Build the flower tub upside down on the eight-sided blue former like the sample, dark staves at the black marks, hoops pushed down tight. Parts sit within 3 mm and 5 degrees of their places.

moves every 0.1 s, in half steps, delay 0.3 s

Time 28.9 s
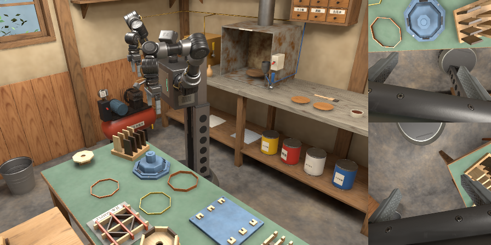C527 R422640697500600500543500410110e413568765 L459650582500600500457500590110e516581612

hold
R500496500 L500494500
R500482500e500482500 L500482500e500482500
R500464500e500464500 L500466500e501466498
R499448502e502450501 L500450500e500450500
R501440503e508448503 L502440501e497446505
R499444502e506450501 L502442501e497448505
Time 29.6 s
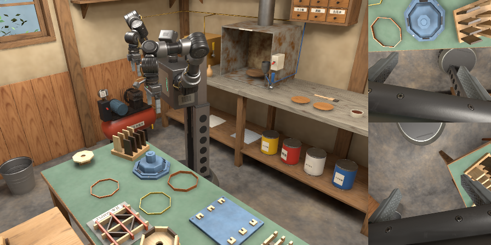C527 R422637697500600500543500410110e414565765 L459647582500600500457500590110e516578612

R500450500e503452499 L499448502e499450502
R500452500e498452499 L499452502e500452500
R500454500e498452499 L500454500e500452500
R500456500e498454499 L500456500e501454498
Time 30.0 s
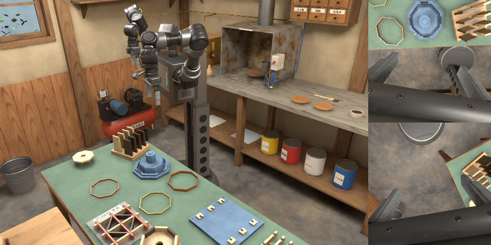C527 R422626697500600500543500410110e415555766 L460637582500600500457500590110e515568613

R502466501e492456497 L500464500e504460493
R502480501e490472496 L499480502e503474492
R500494500
hold
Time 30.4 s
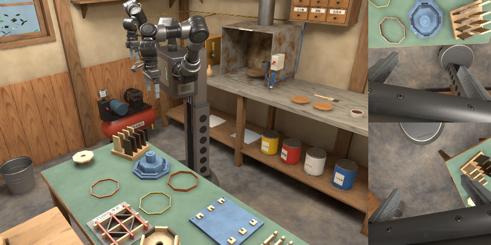C527 R422619697500600500543500410110e414548766 L459629582500600500457500590110e515561613

hold
hold
hold
B500500502
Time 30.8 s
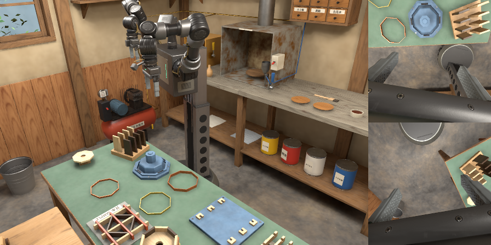C527 R422617697500600500543500410110e413545765 L459628582500600500457500590110e516558612

B500500507
B500500515
B500500524
L503500499 B500500534
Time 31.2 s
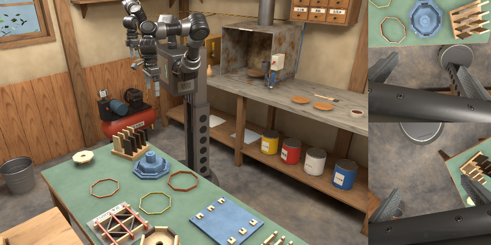C527 R422617697500600500544500410110e413545765 L460628582500600500456500590110e517558612

L506500499 B500500542
B500500550
B500500556
L502498501 B500500563
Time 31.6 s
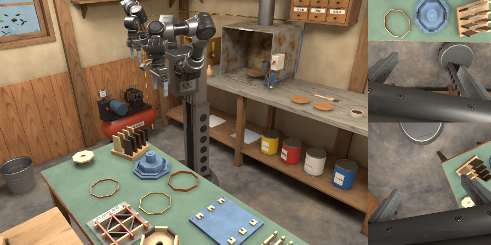C527 R426617691500600500552500414110e411545758 L474628580500600500448500586110e528558615

B500500569
R503500499 B500500575
B500500579
L502500501 B500500582
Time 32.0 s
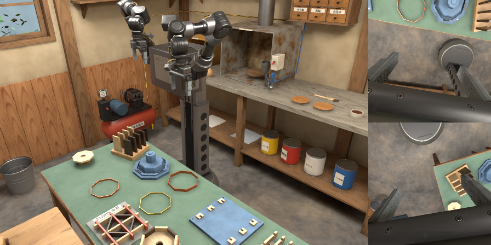C527 R433617682500600500564500423110e409545748 L498628579500600500436500577110e543558620

L502500501 B500500585
B500500587
B500500589
B500500589
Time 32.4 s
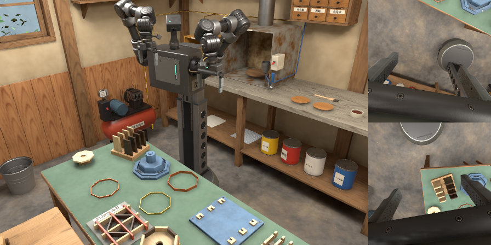C527 R448617671500600500579500439110e409545730 L533628585500600500421500561110e567558635

B500500588
B500500584
B500500582
B500500578
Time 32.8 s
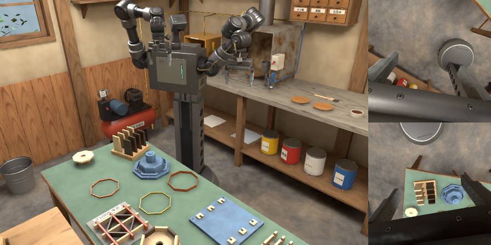C527 R466617662500600500592500461110e413545710 L570628601500600500408500539110e590558657

B500500574
B500500569
B500500563
L498498499 B500500557
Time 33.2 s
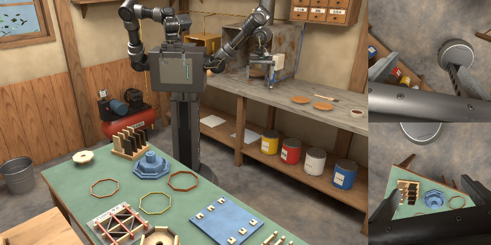C527 R484617659500600500599500483110e422545693 L599628623500600500401500517110e607558683

B500500550
B500500541
L497500498 B500500533
R497498498 B500500525
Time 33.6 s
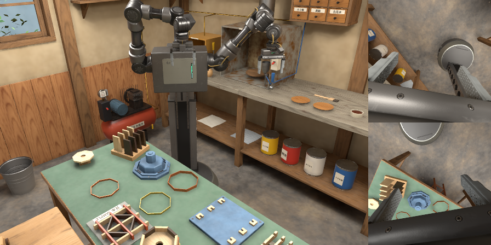C527 R498617659500600500600500501110e431545681 L618628644500600500400500499110e615558705

B500500516
R496500500 L497500498
hold
hold
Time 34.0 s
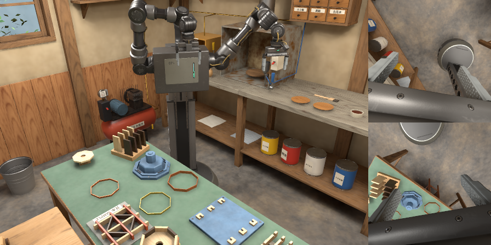C527 R505617660500600500600500510110e437545675 L626628655500600500400500490110e617558718

hold
hold
hold
R484508492500508500500
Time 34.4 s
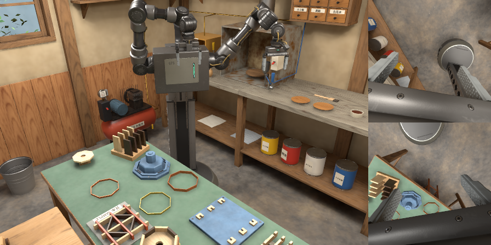C527 R505617660500600500599500510110e438545675 L626628656500600500401500490110e617558719

R462520481500520500500
R430536464500536500500
R408546450500548500500
R390556442500558500500
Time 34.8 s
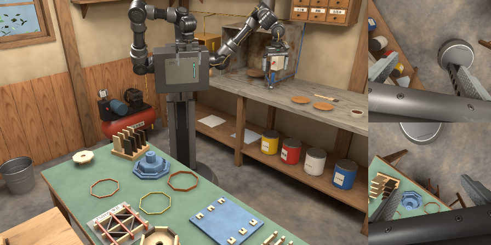C527 R504618659500600500600500507110e437545674 L626628656500600500401500490110e617558719

R387558440500560500500
R382562439500562500500
R384560440500562500500
R382560439499562502500e407542475
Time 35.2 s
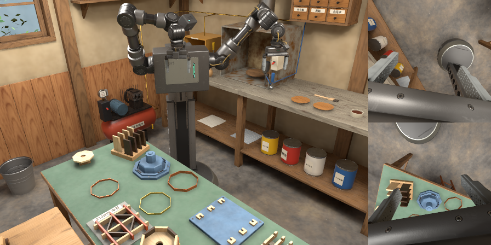C527 R484629648500600500596500471110e419551663 L626628656500600500401500490110e617558719

R382560439499562502500e412542483
R382560439499564502500e415544485
R384560440500562500500e417550486
R385560438500562500500e420554488
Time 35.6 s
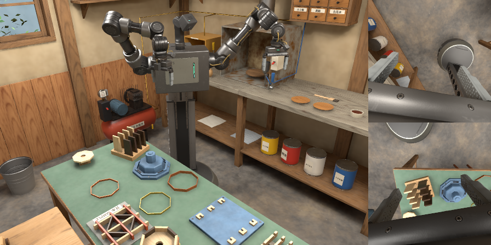C527 R464639638500600500579500439110e405557658 L626628656500600500401500490110e617558719

R384562437499562502500e423556492
R384560437499562502500e429556494
R381560438499564502500e431556497
R385560438499562502500e437556499
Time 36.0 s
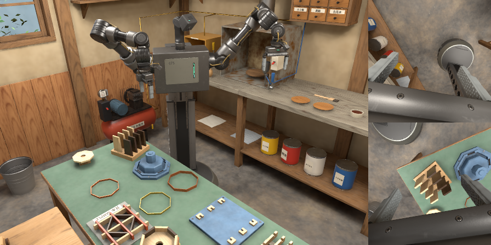C527 R440652625501600501544500410110e385569655 L626628656500600500401500490110e617558719

R384560437499562502500e444556499
R386560437499562502500e452554498
R385558436499562502500e458552500
R385560436497564501500e464552497
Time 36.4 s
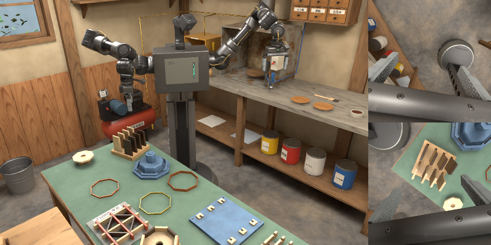C527 R418664614500600501504501400110e373580654 L626628656500600500401500490110e617558719

R384558437497562501500
R382560436497564501500
R383560435499562502500
R386562434499562502500
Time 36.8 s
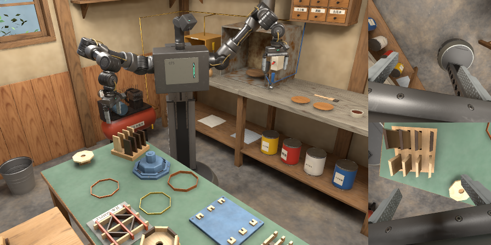C527 R399674604500600501468501405110e367588654 L626628656500600500401500490110e617558719

R390566434497560501500
R398580441497556501500e507574462
R410594447497548501500e510594457
R431610460499536502500
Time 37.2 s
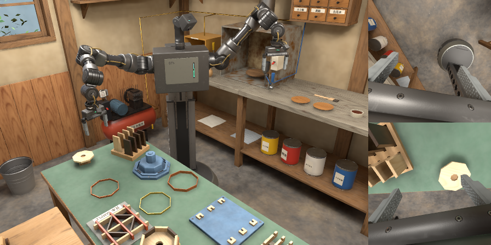C527 R374687591500600501429501429110e365601649 L626628656500600500401500490110e617558719

R455614470497524501500e513592468
R477598484497512501500e507576481
R495570490
R501536494497500501500
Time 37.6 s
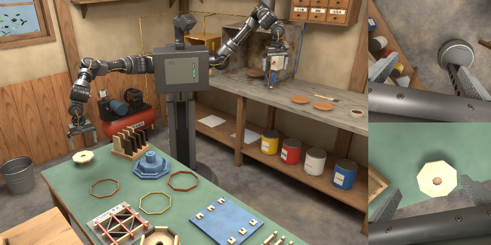C527 R360707584500600501413501450110e367618641 L625628656500600500401500490110e617558719

hold
hold
hold
hold
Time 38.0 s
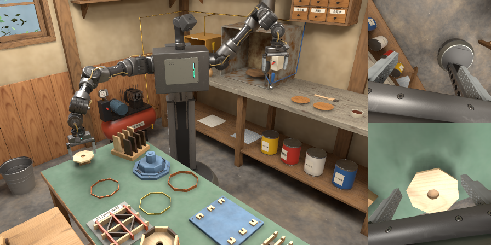C527 R359717583500600500412500452110e368625640 L626628656500600500401500490110e617558719

hold
hold
R501498498
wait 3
R501520498
